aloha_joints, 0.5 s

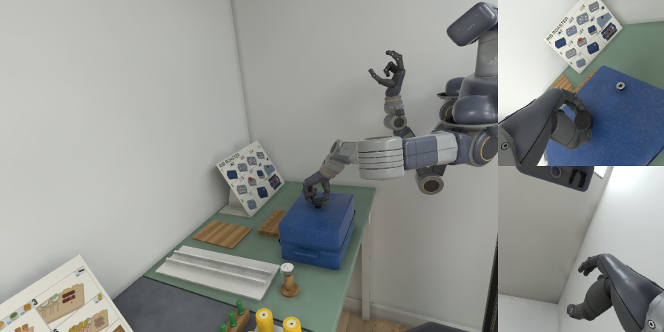R joints 3 17 -16 132 20 27 -13, 336 -153 631, 66 13 74, -70 -26 67, 67, tips 15 6 124, 23 88 126, 6 88 125, -10 40 66, -22 39 60. L joints 49 96 -103 107 60 -52 59, 509 152 182, 0 0 -100, -97 23 0, 35, tips 16 -22 124, 24 -72 125, 6 -72 125, -10 -40 63, -21 -39 57. Torso joints 687. Base. Camera 186 1110 694, 50 -80 -33, -86 -49 -13
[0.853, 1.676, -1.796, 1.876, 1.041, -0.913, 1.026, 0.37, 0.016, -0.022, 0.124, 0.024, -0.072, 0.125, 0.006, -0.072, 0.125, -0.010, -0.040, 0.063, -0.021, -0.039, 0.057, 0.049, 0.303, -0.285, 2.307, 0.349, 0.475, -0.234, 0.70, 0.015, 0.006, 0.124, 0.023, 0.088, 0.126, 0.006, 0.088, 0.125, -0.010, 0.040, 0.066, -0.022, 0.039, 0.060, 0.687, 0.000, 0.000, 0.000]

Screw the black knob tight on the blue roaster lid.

[0.931, 1.637, -1.753, 1.681, 1.747, -0.747, -0.213, 0.22, 0.018, -0.049, 0.116, 0.022, -0.056, 0.122, 0.006, -0.056, 0.120, -0.010, -0.040, 0.058, -0.021, -0.040, 0.054, 0.039, 0.320, -0.275, 2.308, 0.367, 0.458, -0.250, 0.70, 0.015, 0.006, 0.124, 0.023, 0.087, 0.126, 0.006, 0.088, 0.125, -0.010, 0.041, 0.066, -0.021, 0.039, 0.060, 0.684, 0.000, 0.000, 0.000]
